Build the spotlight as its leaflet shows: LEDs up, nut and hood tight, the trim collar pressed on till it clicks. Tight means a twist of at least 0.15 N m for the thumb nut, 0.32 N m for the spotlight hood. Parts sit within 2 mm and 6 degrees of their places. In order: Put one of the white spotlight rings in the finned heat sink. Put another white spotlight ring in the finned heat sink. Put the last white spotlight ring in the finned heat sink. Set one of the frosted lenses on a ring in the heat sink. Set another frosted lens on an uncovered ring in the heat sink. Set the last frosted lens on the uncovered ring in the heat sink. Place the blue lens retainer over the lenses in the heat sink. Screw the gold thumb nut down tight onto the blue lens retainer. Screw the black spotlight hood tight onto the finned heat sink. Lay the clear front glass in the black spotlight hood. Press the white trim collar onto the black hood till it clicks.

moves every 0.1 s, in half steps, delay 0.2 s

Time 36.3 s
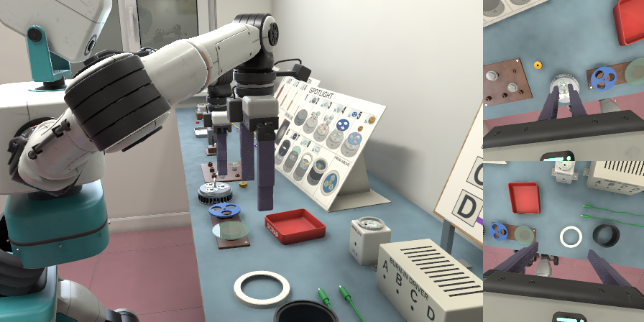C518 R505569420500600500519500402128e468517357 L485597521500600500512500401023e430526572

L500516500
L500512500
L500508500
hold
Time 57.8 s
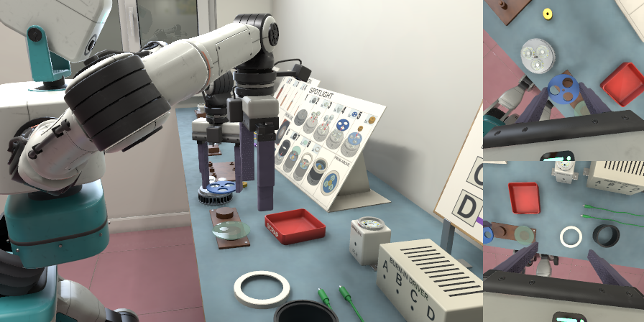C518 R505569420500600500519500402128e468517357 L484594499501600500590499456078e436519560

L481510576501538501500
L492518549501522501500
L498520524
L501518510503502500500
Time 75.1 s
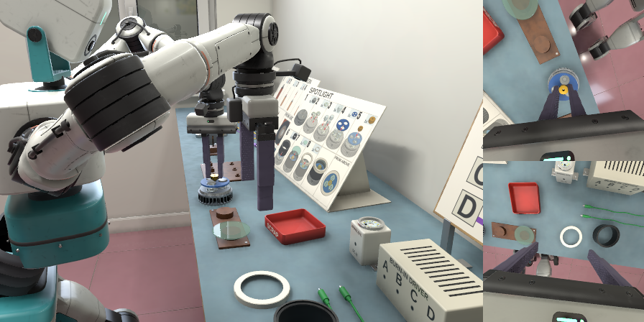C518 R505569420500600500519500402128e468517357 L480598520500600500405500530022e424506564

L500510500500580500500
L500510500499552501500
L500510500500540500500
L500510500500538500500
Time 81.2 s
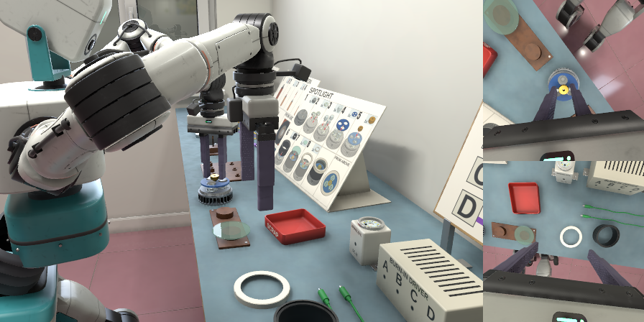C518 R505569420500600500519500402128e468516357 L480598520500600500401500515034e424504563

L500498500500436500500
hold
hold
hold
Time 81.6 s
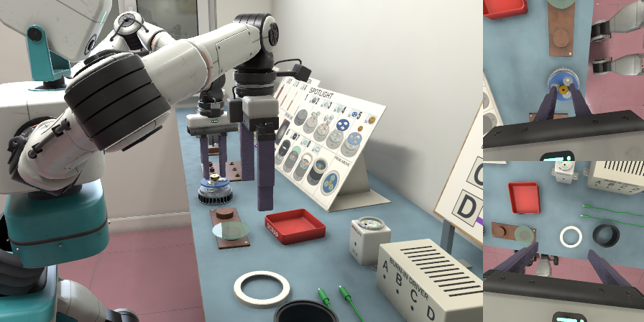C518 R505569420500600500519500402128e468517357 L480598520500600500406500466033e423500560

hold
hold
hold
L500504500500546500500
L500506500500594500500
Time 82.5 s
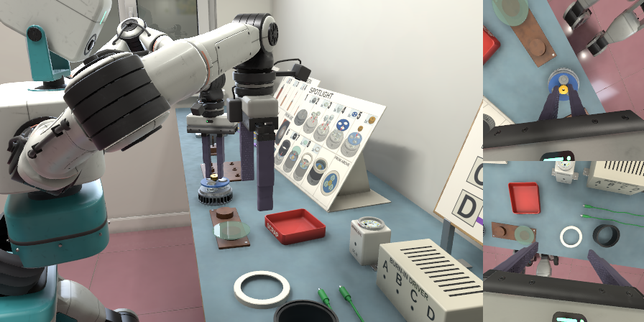C518 R505569420500600500519500402128e468517357 L480598520500600500414500550022e424506564

L500512500500612500500
L500512500500612500500
L500512500500610500500e507526513
L500512500500606500500e507524510
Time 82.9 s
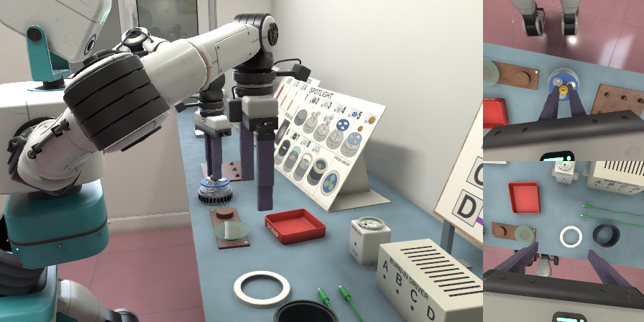C518 R505569420500600500519500402128e468517357 L480598520500600500481500598022e425512569

L500512500500580500500e505520509
L500512500499552501500
L500512500499540501500
L500512500500538500500
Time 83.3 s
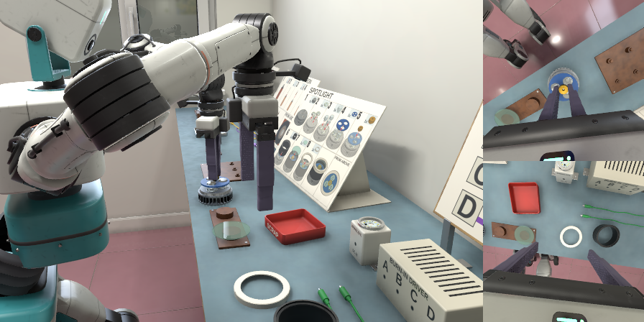C518 R505569420500600500519500402128e468517357 L480598520500600500531500595022e426516571

L500512500500538500500
L500512500500542500500
L500512500500568500500
L500512500500598500500
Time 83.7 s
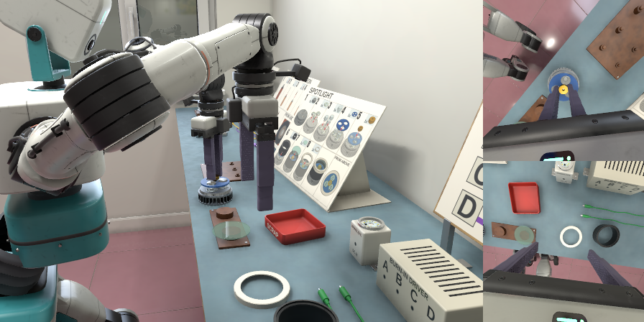C518 R505569420500600500519500402128e468517357 L480598520500600500557500582022e426518571

L500512500501610501500e506520506
L500512500501610501500e506518503
L500512500500610500500e506524506
L500512500499612501500e506524506
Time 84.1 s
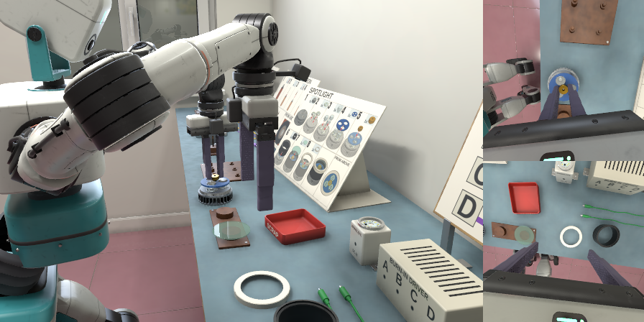C518 R505569420500600500519500402128e468517357 L480598520500600500598500518022e427522573

L500512500499612501500e506522506
L500512500500606500500e504520504
L500512500500580500500
L500512500500552500500
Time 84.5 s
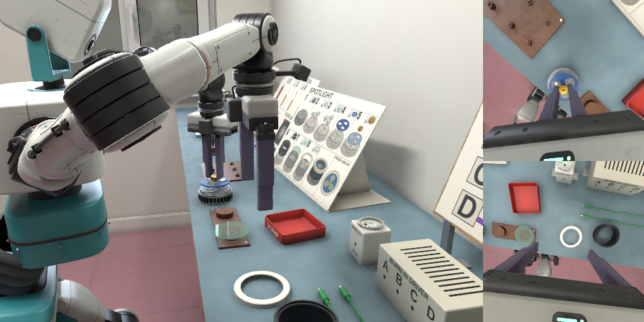C518 R505569420500600500519500402128e468517357 L480598520500600500575500434022e427525574

L500512500500540500500
L500512500500538500500
L500512500501538501500
L500512500501544501500
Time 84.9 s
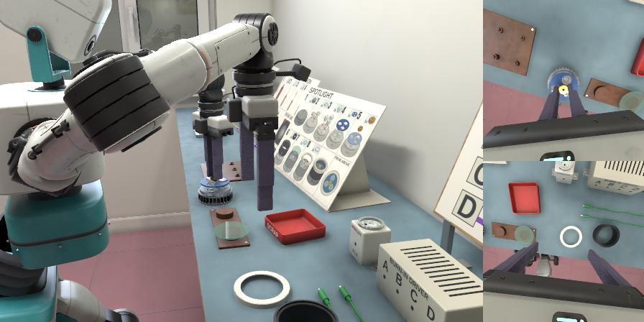C518 R505569420500600500519500402128e468517357 L480598520500600500554500416022e427527574

L500512500500568500500
L500512500499596501500e503514503
L500512500499610501500e503514503
L500512500500604500500e503516503
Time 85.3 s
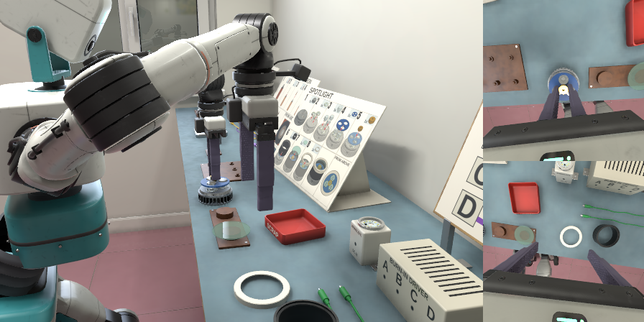C518 R505569420500600500519500402128e468517357 L480598520500600500505500400022e428529575

L500508500500564500500
L500502500500522500512
hold
hold
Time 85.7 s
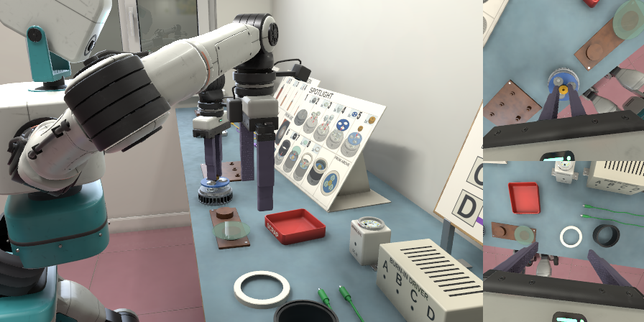C518 R505569420500600500519500402128e468517357 L480598520500600500457500410022e428531575

hold
hold
hold
L500500500500454500500
L500498500500406500500
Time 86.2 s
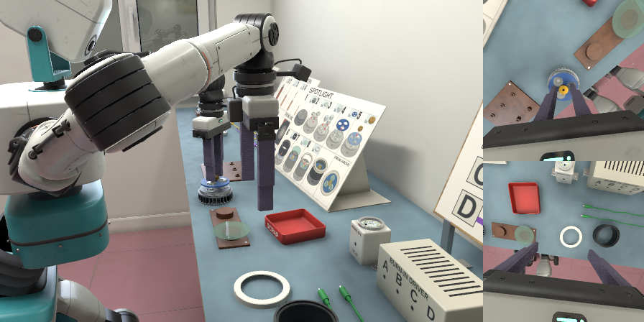C518 R505569420500600500519500402128e468517357 L480598520500600500457500410034e428531575

L500498500500392500500e499484496
L500500500500390500500
L500500500500390500500
L500500500500390500500e496480496
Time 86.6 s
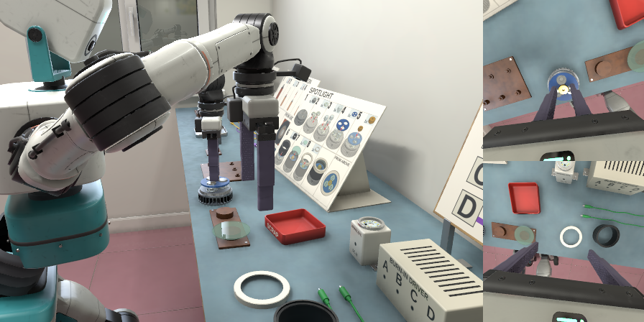C518 R505569420500600500519500402128e468517357 L480598520500600500532500405034e428528575

L500500500500390500500
L500500500500390500500
L500500500500390500500
L500500500499390499500e494478494
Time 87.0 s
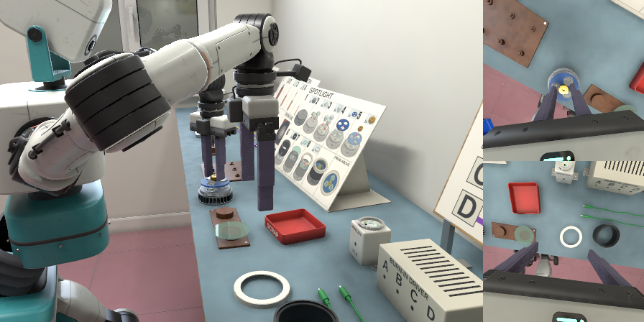C518 R505569420500600500519500402128e468517357 L480598520500600501588500452034e427524573

L500500500499390499500
L500500500500390500500
L499500499500390500500
L500500500500392500500e496476490
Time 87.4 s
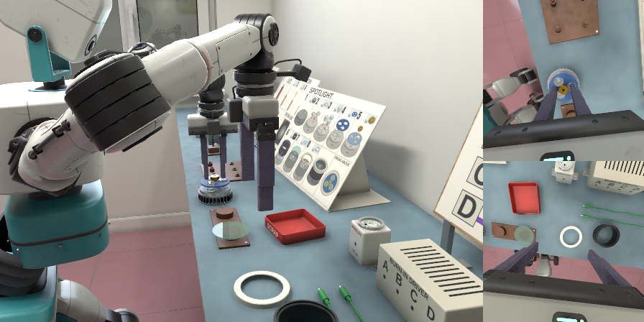C518 R505569420500600500519500402128e468517357 L480598520500600500594500534034e426520572

L500500500500392500500
L500500500500390500500
L500500500500390500500
L500500500500390500500
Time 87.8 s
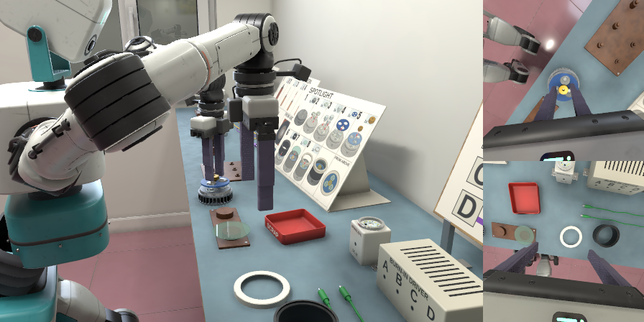C518 R505569420500600500519500402128e468517357 L480598520500600500537500593034e426515570

L500500500500390500500e495470483
L500500500501390499500
L500498500501390499500
L500500500500390500500
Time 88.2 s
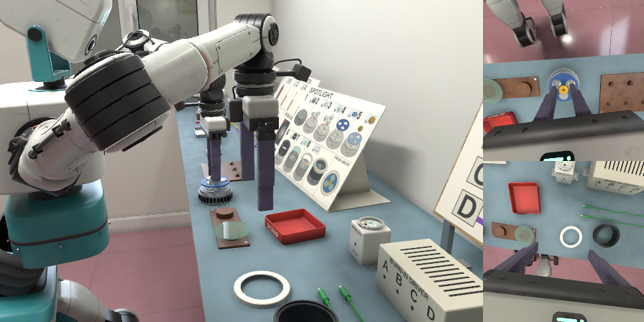C518 R505569421500600500519500402128e468517357 L480598520500600500455500589034e425509567

L500500500500390500500
L500500500500392500500
L500500500500392500500e495468472
L500500500500398500479
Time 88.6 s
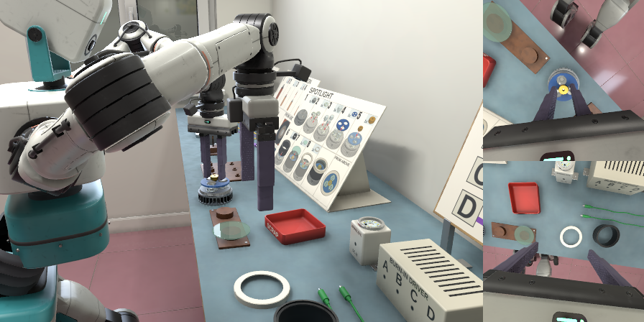C518 R505569420500600500519500402128e468517357 L480598520500600500403500525034e424504563

L500498500500436500500
L500500500
L500500500500498500500
L500500500
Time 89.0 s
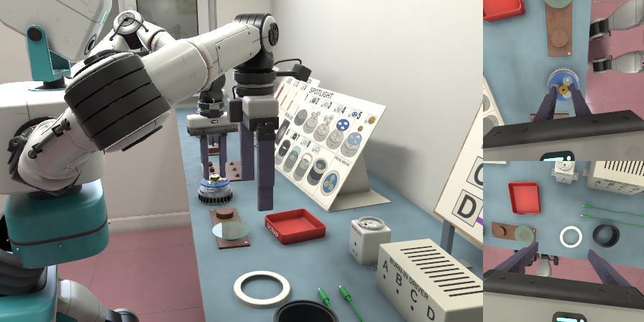C518 R505569420500600500519500402128e468517357 L480598520500600500406500467028e423500558

hold
hold
hold
L500502500500548500500
L500506500500594500500
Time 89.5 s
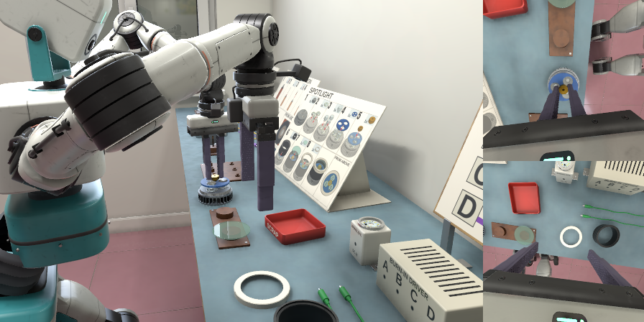C518 R505569420500600500519500402128e468517357 L480598520500600500406500467022e423500559

L500508500500608500500
L500510500500610500500
L500510500500610500500
L500510500499610501500e507530519
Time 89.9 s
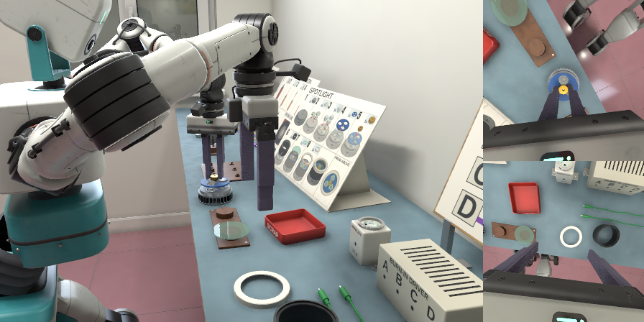C518 R505569420500600500519500402128e468517357 L480598520500600500414500551022e424506564

L500512500499610501500e507528516
L500512500500610500500e507528516
L500512500500610500500e507530516
L500512500500610500500e505528514
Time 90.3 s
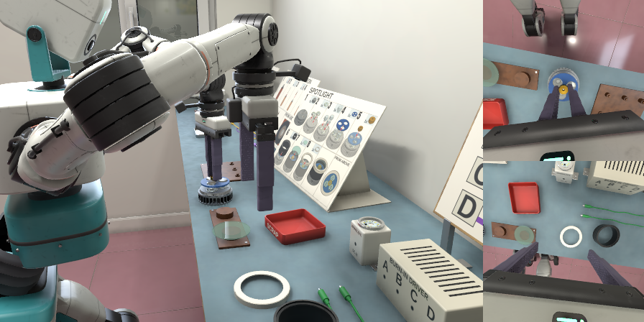C518 R505569420500600500519500402128e468517357 L480598520500600500471500596022e425512568

L500512500499610501500e507528513
L500512500499612501500
L500512500500612500500
L500512500500610500500
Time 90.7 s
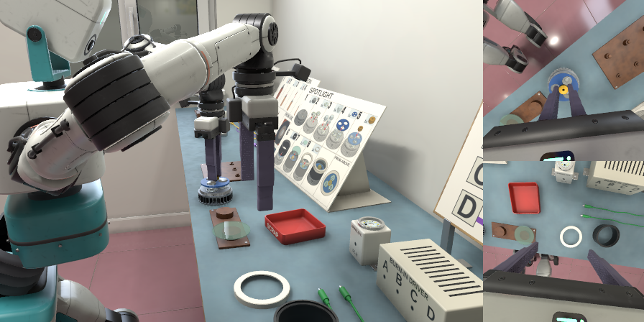C518 R505569420500600500519500402128e468517357 L480598520500600500561500579022e426517571

L500512500500610500500
L500512500500610500500e506522506
L500512500501610501500e506516503
L500512500501610501500e506518503
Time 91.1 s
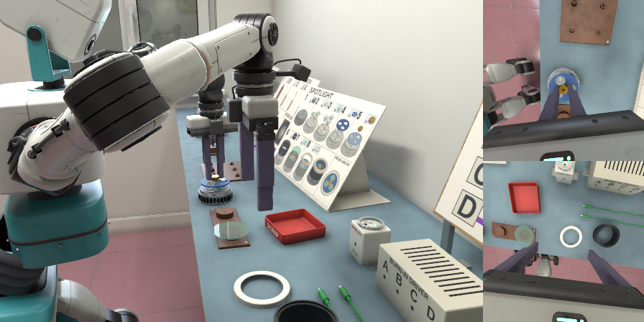C518 R505569420500600500519500402128e468517357 L480598520500600500598500517022e427522573

L500512500499610501500e504520504
L500512500499610501500
L500512500501612501500
L500512500501612501500
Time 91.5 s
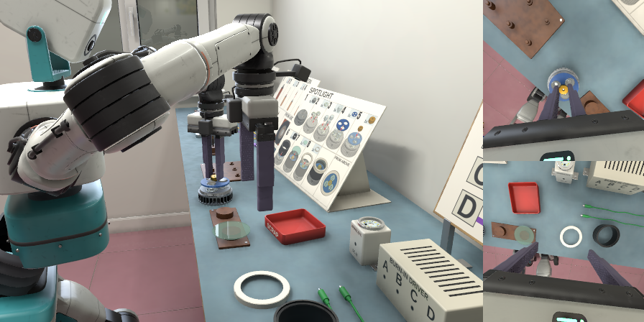C518 R505569420500600500519500402128e468517357 L480598520500600500579500438022e427525574

L500512500500610500500
L500512500500610500500e503516503
L500512500501610501500e503514503
L500510500501602501500e504514502
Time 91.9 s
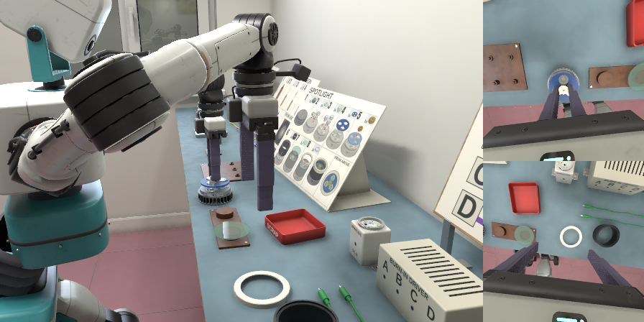C518 R505569420500600500519500402128e468517357 L480598520500600500505500400022e428529575

L500506500500564500500e503508500
L500502500500522500512
L500500500
hold
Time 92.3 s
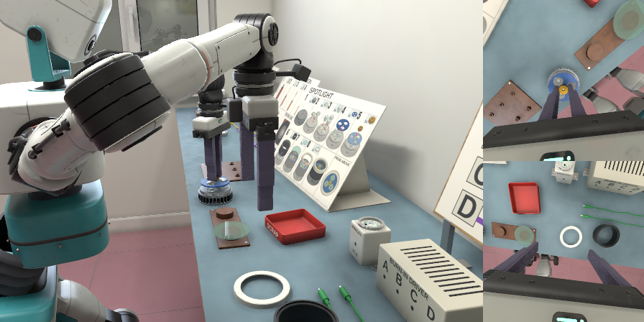C518 R505569420500600500519500402128e468517357 L480598520500600500457500410022e428531575

hold
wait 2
L500500500500454500500
L500500500500406500500
L500500500500392500500e499484496
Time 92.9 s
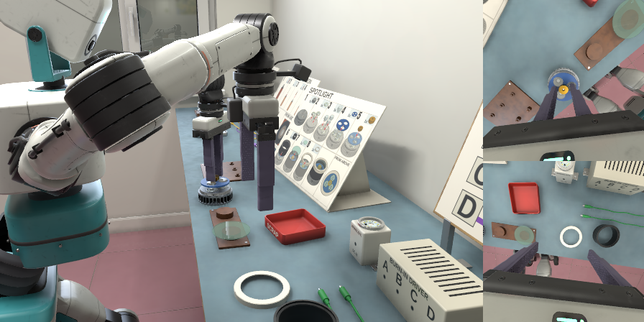C518 R505569420500600500519500402128e468517357 L480598520500600500471500404034e428530575

L500500500499390501500
L500500500499390501500
L500500500500390500500e497482494
L500500500500390500500
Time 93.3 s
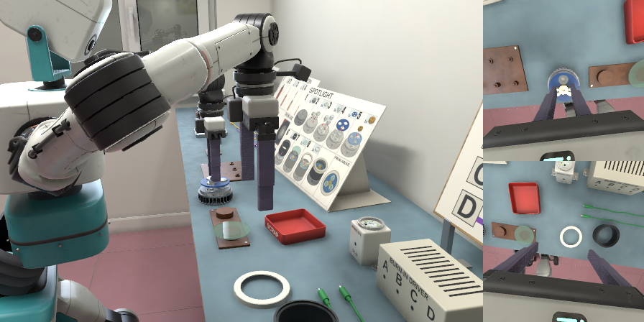C518 R505569420500600500519500402128e468517357 L480598520500600500552500415034e428527574

L499500499500390500500
L500500500500390500500e497480494
L500500500500390500500
L500500500500390500500
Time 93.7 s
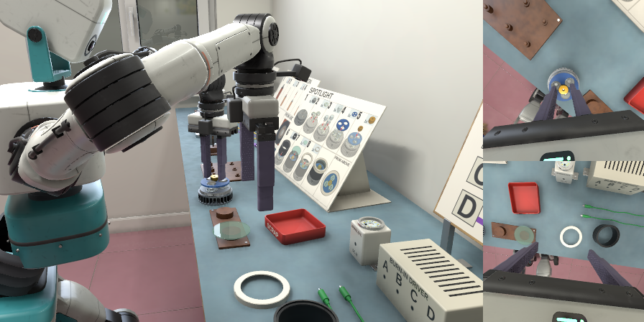C518 R505569421500600500519500402128e468517357 L480598520500600500598500482034e427523573

L500502500500390500500
L501500499500390500500e495476491
L500500500500392500500
L500498500500392500500
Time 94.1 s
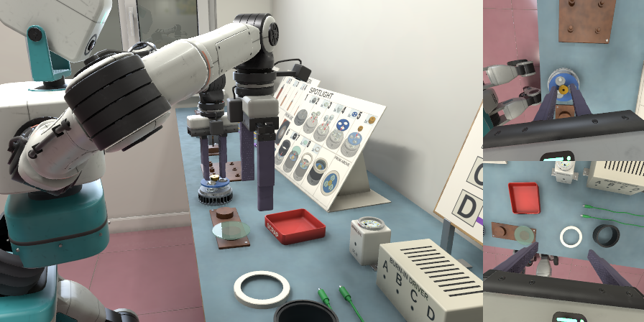C518 R505569421500600500519500402128e468517357 L480599520499600500578500562034e426519571

L500500500500390500500
L500500500501390499500e495472486
L500500500501390499500
L499500499500390500500
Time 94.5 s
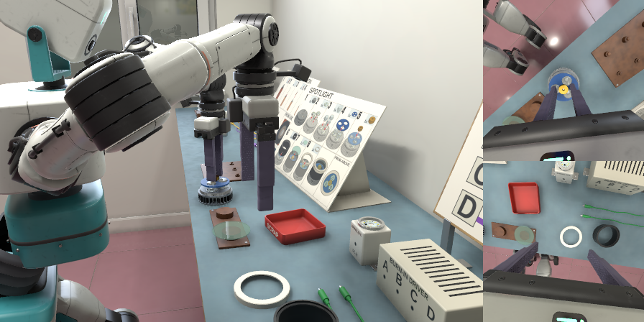C518 R505569421500600500519500402128e468517357 L480599520500600500506500600034e425514569

L500500500500390500500
L501500501500390500500e495470480
L500500500500390500500
L500500500500390500500
